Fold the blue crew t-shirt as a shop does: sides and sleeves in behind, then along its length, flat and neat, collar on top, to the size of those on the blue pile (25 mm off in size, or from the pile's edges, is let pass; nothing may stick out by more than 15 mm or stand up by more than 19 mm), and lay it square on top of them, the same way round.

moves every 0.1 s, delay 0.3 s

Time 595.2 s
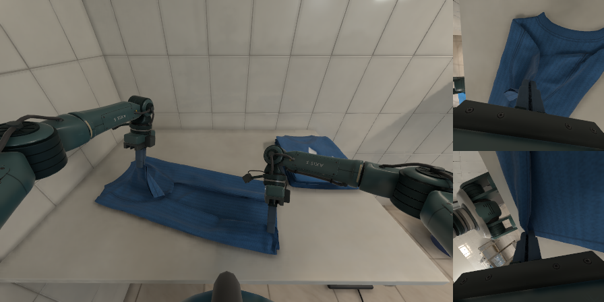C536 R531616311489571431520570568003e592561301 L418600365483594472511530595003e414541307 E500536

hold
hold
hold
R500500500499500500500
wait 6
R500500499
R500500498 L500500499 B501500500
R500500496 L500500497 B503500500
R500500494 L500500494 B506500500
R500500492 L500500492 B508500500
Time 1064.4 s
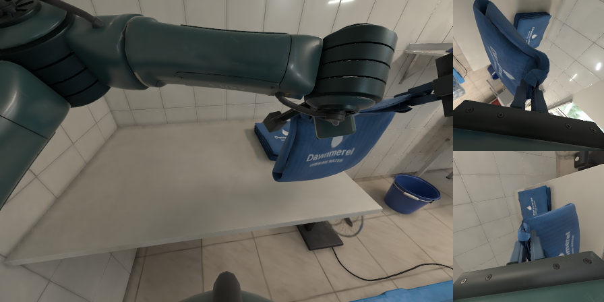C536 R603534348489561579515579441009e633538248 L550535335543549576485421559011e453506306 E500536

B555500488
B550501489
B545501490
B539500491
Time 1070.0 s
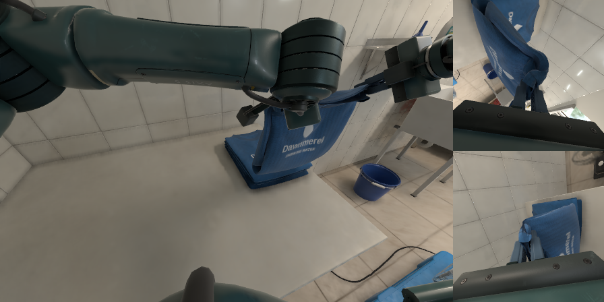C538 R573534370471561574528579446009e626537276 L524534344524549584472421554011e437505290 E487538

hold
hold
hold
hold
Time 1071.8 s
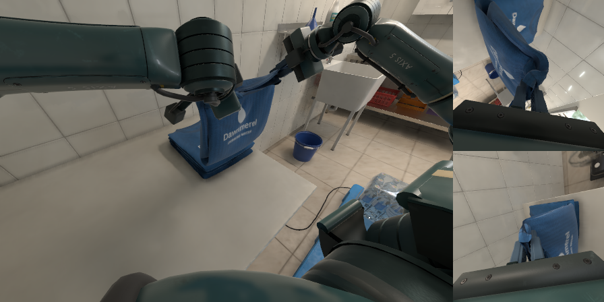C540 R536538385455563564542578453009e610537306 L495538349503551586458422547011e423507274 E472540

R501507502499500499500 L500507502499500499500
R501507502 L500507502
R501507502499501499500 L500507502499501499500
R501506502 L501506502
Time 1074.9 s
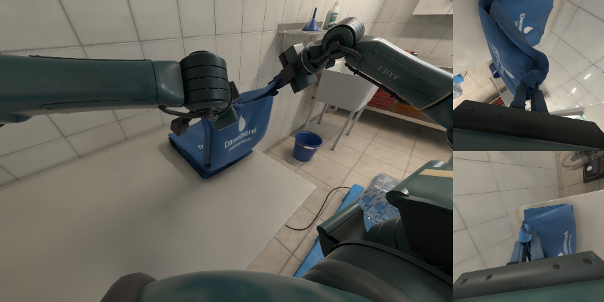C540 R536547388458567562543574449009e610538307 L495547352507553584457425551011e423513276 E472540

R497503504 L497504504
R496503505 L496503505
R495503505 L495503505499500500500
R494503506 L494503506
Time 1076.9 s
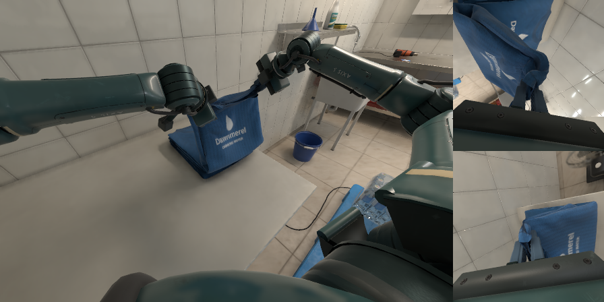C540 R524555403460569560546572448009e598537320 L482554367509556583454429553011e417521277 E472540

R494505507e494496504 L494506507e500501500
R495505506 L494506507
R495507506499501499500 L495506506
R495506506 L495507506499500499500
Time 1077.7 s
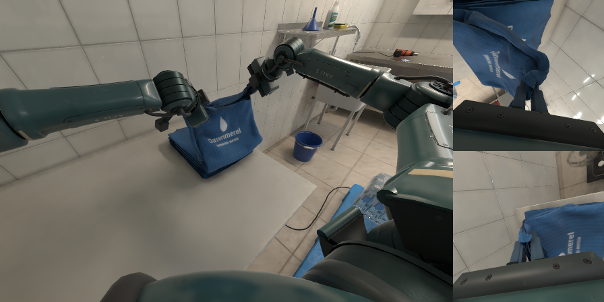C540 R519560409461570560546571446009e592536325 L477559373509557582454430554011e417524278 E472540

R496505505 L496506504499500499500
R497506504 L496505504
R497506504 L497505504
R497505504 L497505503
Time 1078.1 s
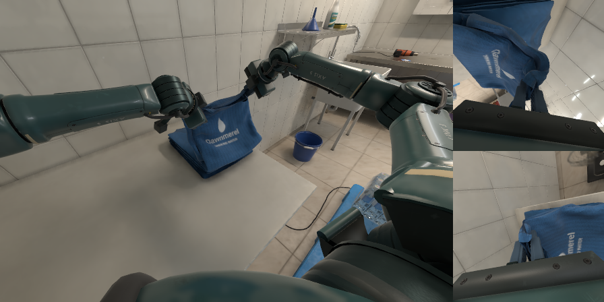C540 R517562411462571559547570446009e589536327 L475562375510557582453430554011e417526278 E472540

R497504503 L497505503
R498504503499500500500 L497504503
R498504503 L498503502499500500500
L499502501
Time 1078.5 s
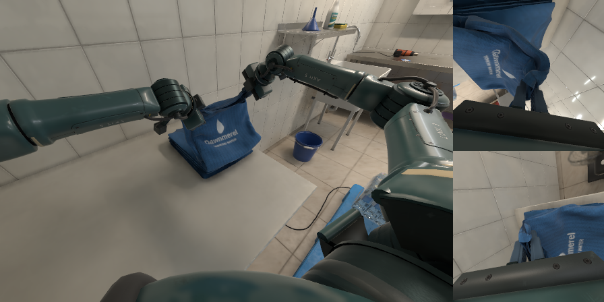C540 R515564413462571559547570446009e588537328 L474564377510557581453431554011e417528278 E472540

R500500500500500499500
hold
R500500500
hold
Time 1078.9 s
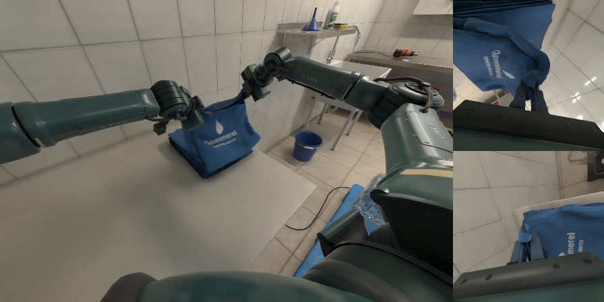C540 R515565414462572558547569445009e587537328 L473565378510558581453431555011e417528279 E472540

hold
R499500501 L499500500
L499500501
R498500502 L498500502
R497500504 L498500503500499499500
R496500505500499500500 L497500503
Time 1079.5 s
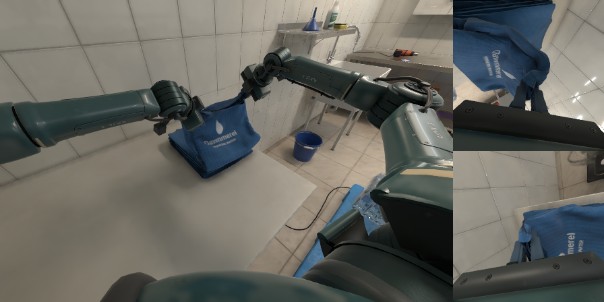C540 R515565414462572558547569445009e586537329 L473565378510558581453431555011e417528279 E472540

R495499505 L496500503
R495499505500499499500 L496499504
R495500506 L496499504500499499500
R495500506 L496500504
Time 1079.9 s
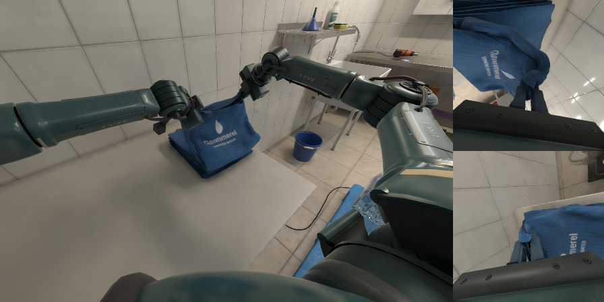C540 R513565416462572558548569446009e584537330 L472565379509558581452431554011e417529279 E472540

R495500506500499499500 L496500505500499500500
R496499506 L496500504
R495499505 L497500504500499499500
R496500504 L497499503
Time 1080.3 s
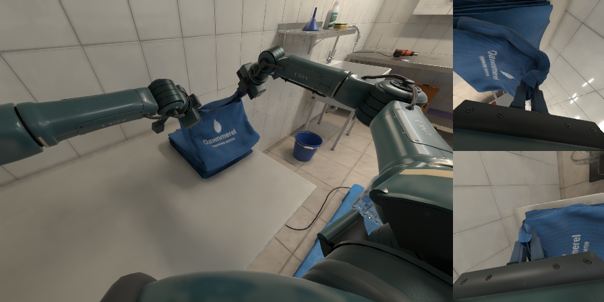C540 R511565418462572558549569446009e581536332 L470565381509557581451431554011e418529279 E472540

R497500504 L498499502
R497499503 L498499502
R498499502500499499500 L498500502
hold
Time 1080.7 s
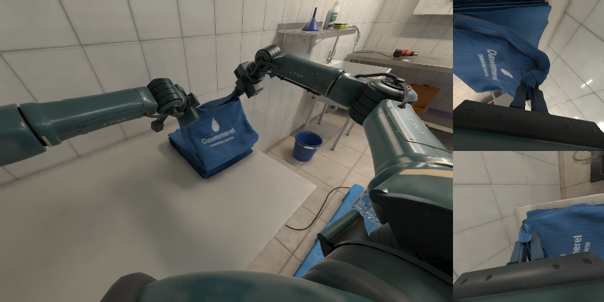C540 R509565420462573557550568447009e578536333 L469565383509557581450432553011e418530279 E472540

R500500500500500500500
hold
hold
hold
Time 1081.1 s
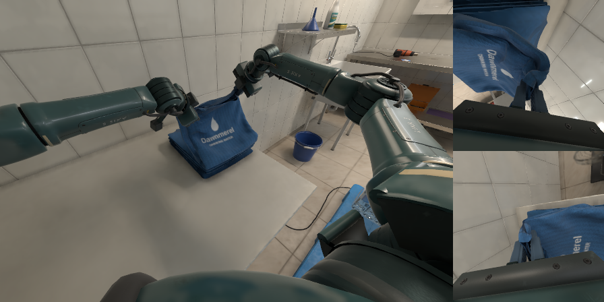C540 R508565421461573557550568447009e577536333 L468565383509557582450432553011e418530279 E472540

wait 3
R500502501 L499502500
R499504502 L498504502
R497506503 L497506503
R497506503 L498507503499500500500
R497507503 L497507503
R497508504 L497507503
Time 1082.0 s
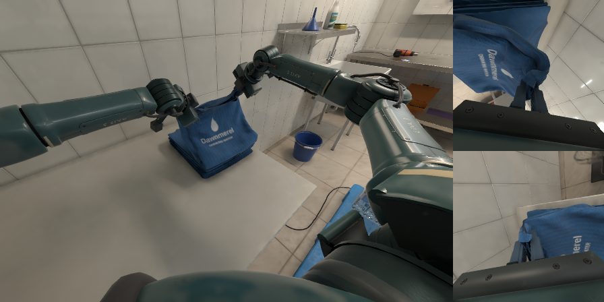C540 R508566422462573557550568447009e576537334 L468566384508557582450432553011e418531279 E472540

R497508504 L497508503
R497508504499501499500 L496509504
R497508504 L495509504
R496509504 L496509504499500499500
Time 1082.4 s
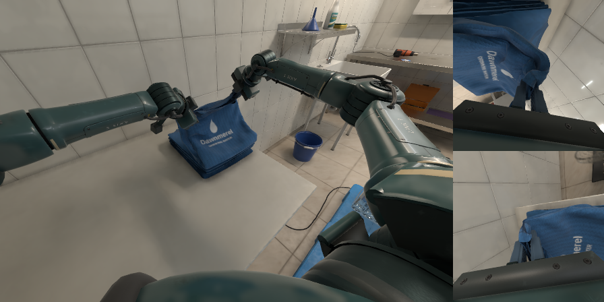C540 R507570423462573557550568447009e574538334 L467569385509558581450432554011e419533280 E472540

R496510505 L496509504
R496510505 L495509505
R496510505500500499500 L495510505
R497509505 L495510505
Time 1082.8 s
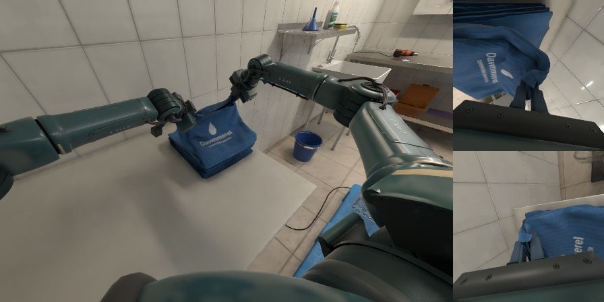C540 R505573425463573557550568446009e571539336 L465573387509558581449433554011e420536280 E472540

R496510505499500499500 L496510505
R496510505 L496510505499500499500
R496509505 L495510504
R496509505 L495509504
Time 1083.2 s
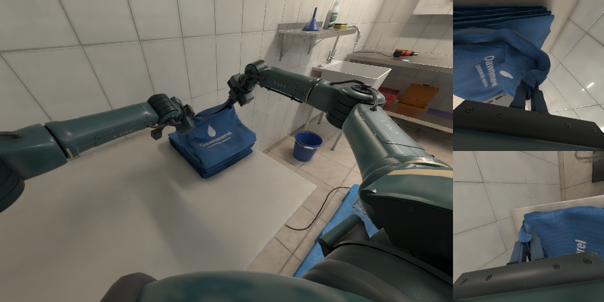C540 R503578427463574557551567446009e568541337 L463578390509558581449433554011e421539281 E472540

R496509504499501499500 L495508505
R496509504 L496509505499500500500
R496508505 L496509504
R497508505 L496508504499500499500
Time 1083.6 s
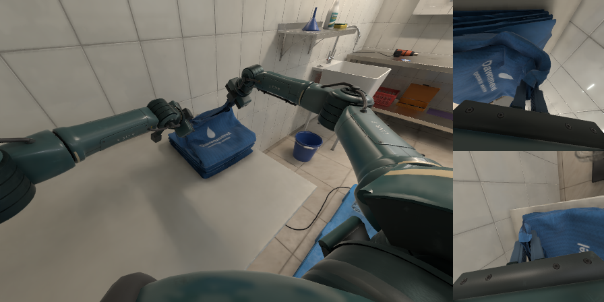C540 R501582429464574556551566445009e564543338 L461582392510559580449434555011e422542281 E472540

R497507504 L496507504
R497507503499501499500 L496507504
R497506503 L497506503
R497506503 L497506503499501499500
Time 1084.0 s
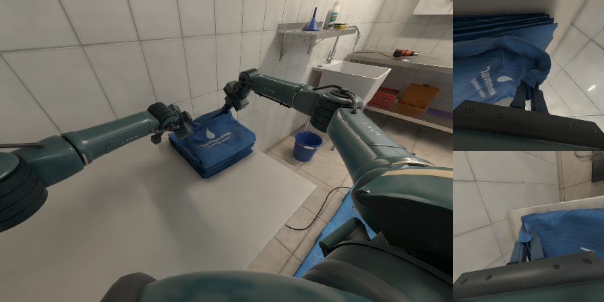C540 R500586431464575556551566444009e560544338 L459586394510560579448435556011e424544282 E472540

R498505503 L498505503
R498504503 L498504502
R499502502 L498502501
hold
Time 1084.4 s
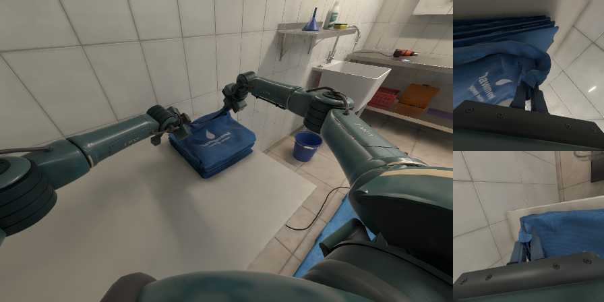C540 R498588433465576555551565444009e556545339 L458589396511561579448436557011e426547282 E472540

hold
hold
hold
hold
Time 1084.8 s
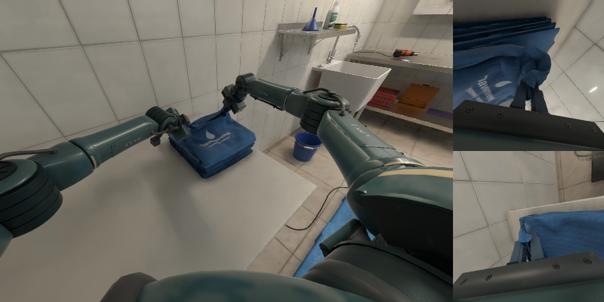C540 R498589433465576555551565444009e555545339 L457589396511561579448436557011e426547282 E472540

hold
R501499500
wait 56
R499498502500500500512 L499499501500500500511
R497497504500500500523 L497497503501500501522
R495496504501500501500 L497496504
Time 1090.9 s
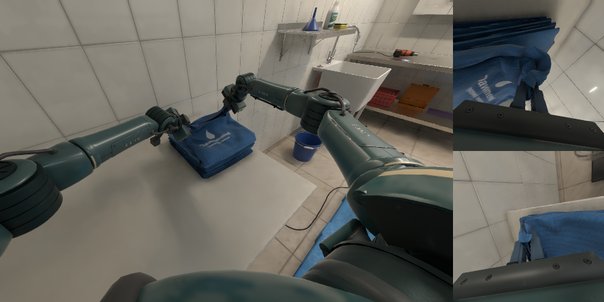C540 R498589433465576555551565444009e556545339 L457589396511560579448436557011e426547282 E472540

R496496504502500501521 L496495504501500502517
R497495504502500502500 L497495504502500502500
R496495504502500502514 L497496504503500503513
R496496504503500502500 L496496504503500503500
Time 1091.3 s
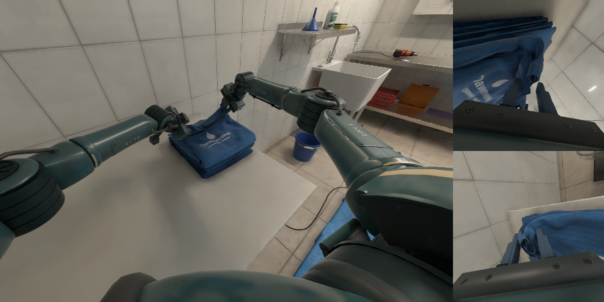C540 R497587435464575556551566445040e553545339 L456588397510560580449434556042e427547283 E472540

R496496504503500503513 L496495505504500503513
R496495504503500504500 L497495505504500503500
R496495504504500504514 L497495504504500503514
R496495504504500503500 L497495504504500503500
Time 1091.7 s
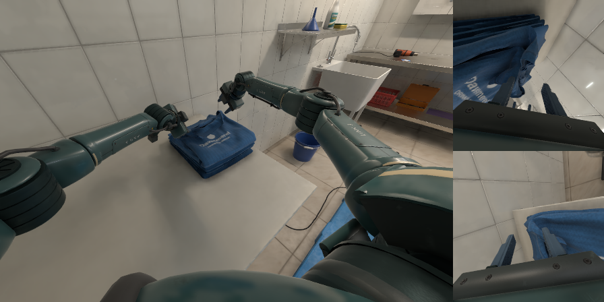C540 R495585437462571559548570447063e553545339 L454586399508556582452429552063e428546283 E472540

R497494504504500503514 L496495504504500504514
R497494504504500504500 L497494504504500504500
R497495504504500504513 L497494503503500503513
R497495503503500503500 L497494503503500503500
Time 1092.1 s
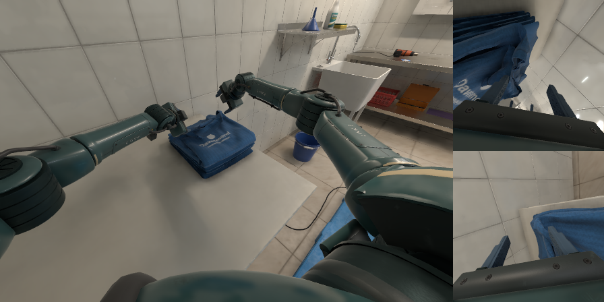C540 R493583439458565563544575452086e553546339 L452583401505551586456424548086e428546283 E472540

R497494503503500503513 L497494503504500503513
R497494503503500503500 L497494503503500503500
R498495502503500502500 L497495503503500503500
R499496502503500502500 L499496502503500502500
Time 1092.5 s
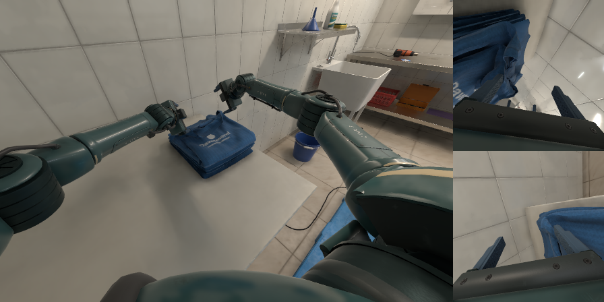C540 R492580440455559566540580456108e554547339 L451581403503547588460420544108e428545283 E472540

R500498501502500502500 L500499500502500501500
L500500500501500501500
R499500500501500501500
hold
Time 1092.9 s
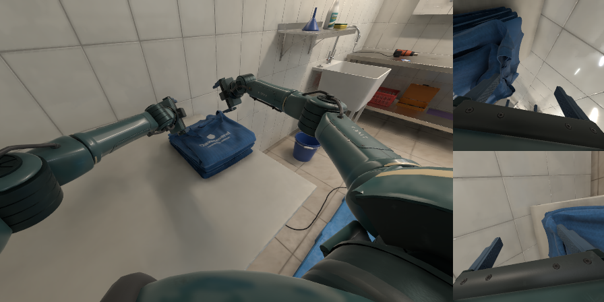C540 R492579441453555569538583459110e555547339 L451579403501544590463417541110e428545283 E472540

L500500500
hold
hold
hold
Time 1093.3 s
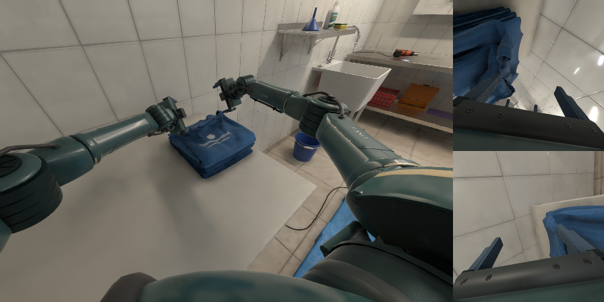C540 R491579441453554569537584459110e556547339 L451579403501543590463416541110e428545283 E472540

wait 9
R502498498 L500497497
R503496496 L499494493
R505495495 L499491490
R505495494 L499491489
R505494494 L499491488e483489493
R506493493 L499492486e484489495
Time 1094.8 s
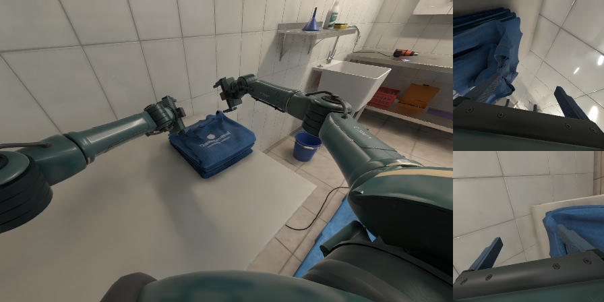C540 R493578440453554569537584460110e558547338 L450577401501543590463416541110e423543282 E472540

R507494492e514493498 L499494483500501501500
R508496491 L499496482500503502500
R508495491 L499498480499506503500
R509499490 L500500479499509504500
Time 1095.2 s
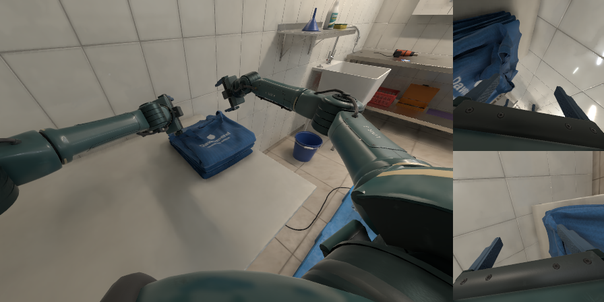C540 R495575436453555569537584459110e564544337 L450573394501543590464416541110e416538279 E472540

R510500490499502499500 L499501477499511504500
R510500490499503499500 L499501475498512505500
R510499490500503499500 L499501473498512505500
R512500489499503499500 L500502472498512505500
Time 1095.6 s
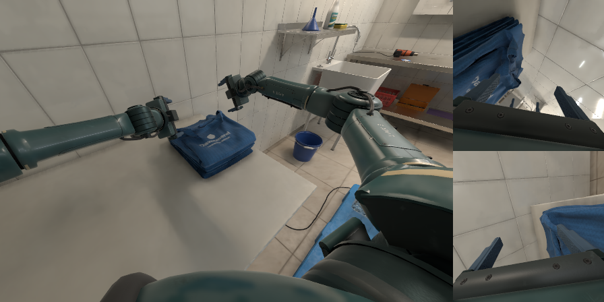C540 R499574432454555570537583458110e571543336 L450573385510544589474415545110e405535273 E472540

R512501489499503500500 L500503472498512505500
R513501489499503500500 L500503472498513506495e486480484
R513501489499503499500 L500503472498513506500e489477485
R513500489499503499500 L501502473498512505495e491479486
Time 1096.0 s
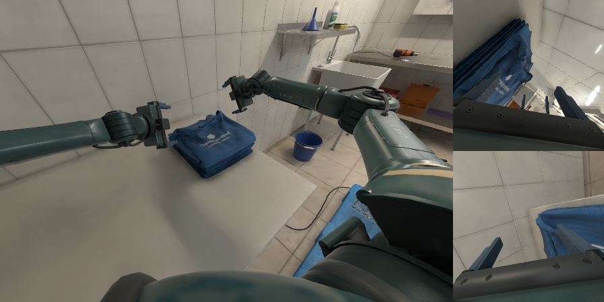C540 R504574428458556571535583456110e578542333 L450574373522548585489415551110e396530266 E472540

R513501488499503499500 L501504473498510504500e492483486
R514501488499503499500 L501506474499509504495e493488488
R514501489499503499500 L502508474499509504500
R513500489 L502509474499509504495
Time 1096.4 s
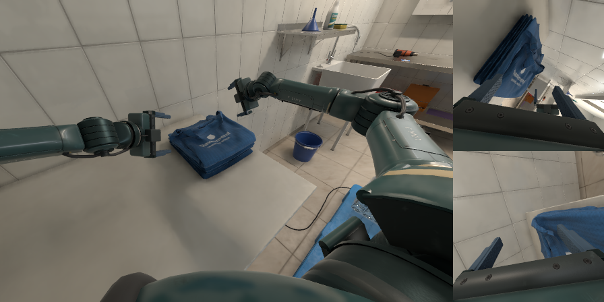C540 R510574422462557573534582453110e584542330 L450575360532552579506416554102e392522260 E472540

R514501489499502499500 L501511475498508503500
R514501489499503499500 L502511476498508503495
R513501490499503500500 L502512476499508504500
R513501490500503500500 L502514477499508504495
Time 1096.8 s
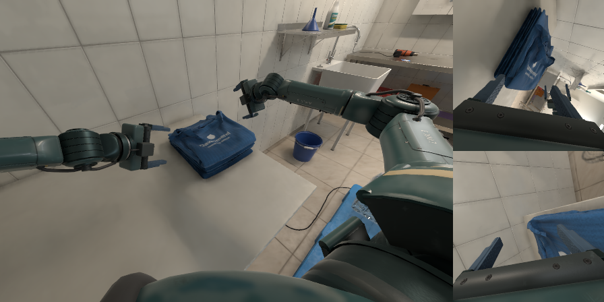C540 R516575417466559573533581451110e590542326 L451579349539556573518417554092e389518254 E472540

R513501490500503499500 L502515478499507503500
R513501491499503499500 L503514479499507503495
R512501492 L502515480499507503500
R512501491499502500500 L502513482499506503495
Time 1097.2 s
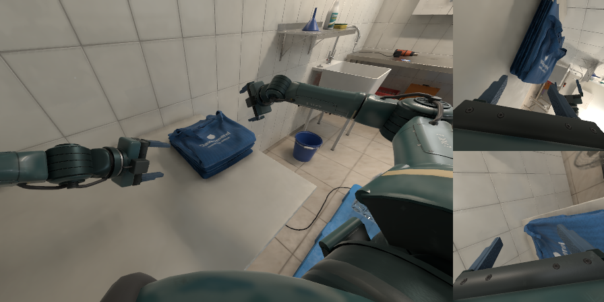C540 R522575413469559575532580449110e595542323 L451585339544559568528419552082e386517251 E472540

R511501492499502499500 L502514483499506502500
R510501493500502499500 L502513485499505502495
R508502494500502500500 L502512487499504502500
R509502494499502500500 L502510488499504502495
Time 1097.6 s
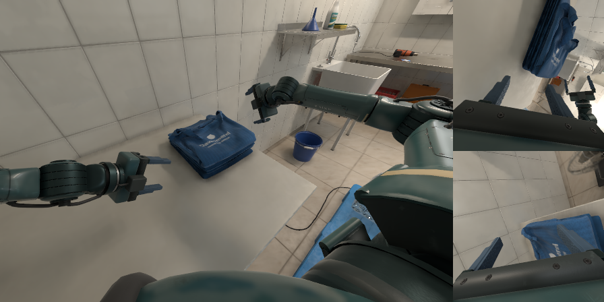C540 R527575409473561575531579447110e599542319 L452591331548562562537421550072e384518249 E472540

R507501495 L502509490499504502500
R506500496500501499500 L501507492500503501495
L501504495500502501500
R501500499500500500500 L500501498500501500495
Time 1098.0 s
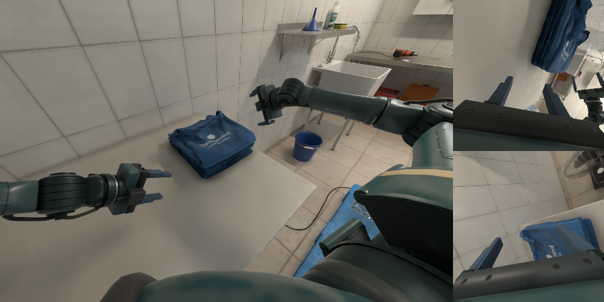C540 R531576406474561575529579446110e602542317 L453596326550564558542423549062e384519248 E472540

R500501500
L500500501500500500495
hold
L500500500500500500495
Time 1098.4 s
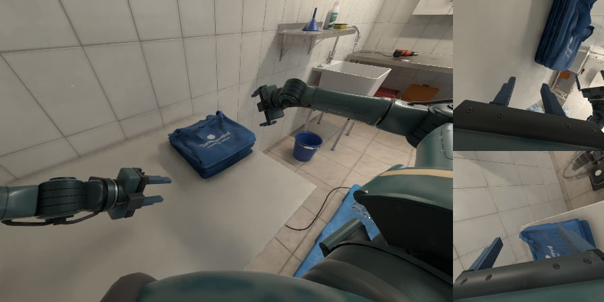C540 R532576406475561575530579446110e602542316 L453597324551564557543423548052e383519248 E472540

hold
hold
B501499506
B502498520
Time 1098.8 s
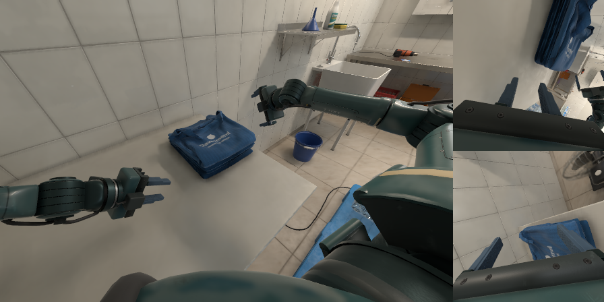C540 R532576406475561575530579446110e602542316 L453597324551564557543423547042e383519248 E472540

B504496538
B506495551
B507494556
B507495551
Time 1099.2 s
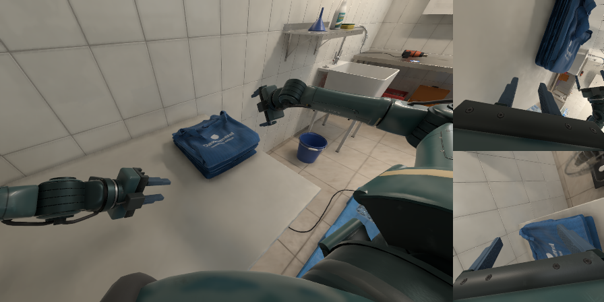C540 R532576406475561575530579446110e602542316 L453597324551564557543423547042e383519248 E472540

B505496538
B502498519
hold
hold
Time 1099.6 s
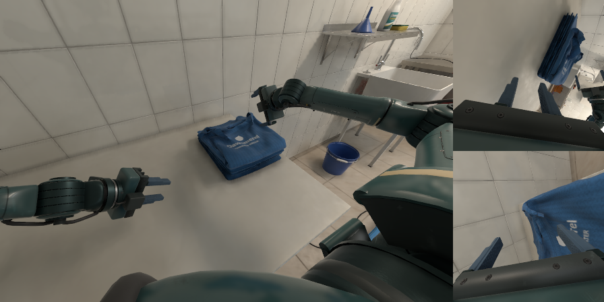C540 R532576406475561575530579446110e602542316 L453597324551564557543423548042e384519248 E472540

hold
hold
R500503501
R500505502
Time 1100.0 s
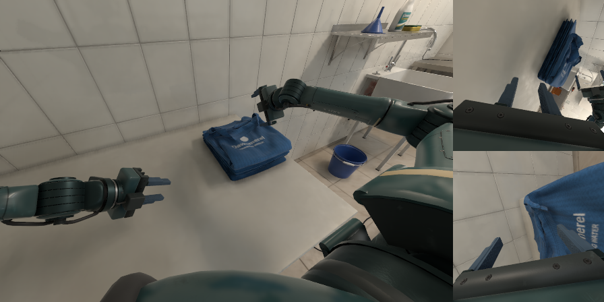C540 R532576406475561575530579446110e602542316 L453597324551564557543423548042e383519248 E472540

R500507502
R499507502
R499507503
R500508503
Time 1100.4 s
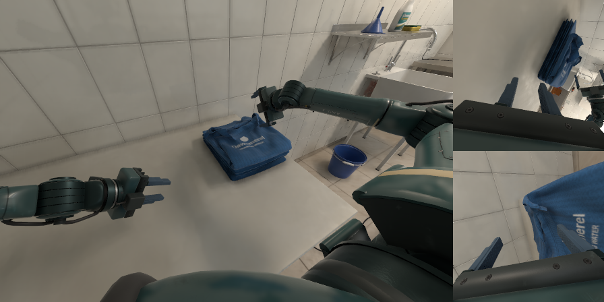C540 R532578406475561575530579446110e602543316 L453597324551564557543423548042e383519248 E472540

R500508503
R499508504
R499508504501500501500
R499509504
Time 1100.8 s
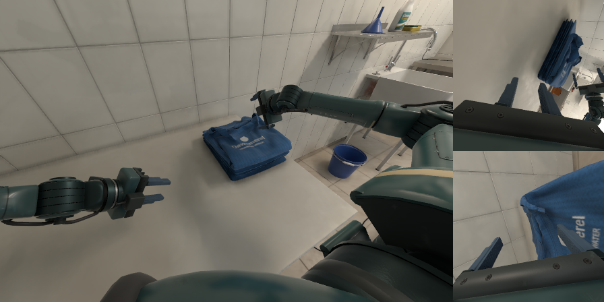C540 R532581408475561575530579446110e601543317 L453597324551564557543423548042e383519248 E472540

R499509504
R498509504
R498510504501500500500
R499510504
